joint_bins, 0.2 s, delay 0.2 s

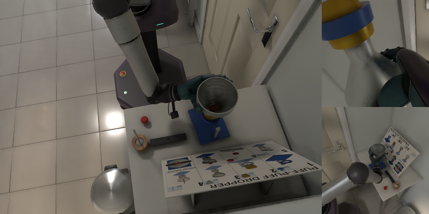R joints 12 57 17 100 110 94 82, 607 192 1079, 72 38 58, -41 91 -8, 96, tips 15 -18 120, 22 111 122, 4 115 120, -13 112 118, -29 106 101. Torso joints 683. Base. Camera 909 5 1790, -40 2 -92, 18 98 -6

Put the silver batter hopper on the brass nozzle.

127 134 127 125 127 129 126 255 128 128 128 128 128 128 128 128 128 128 128 128 128 128 128 128 128 128 128
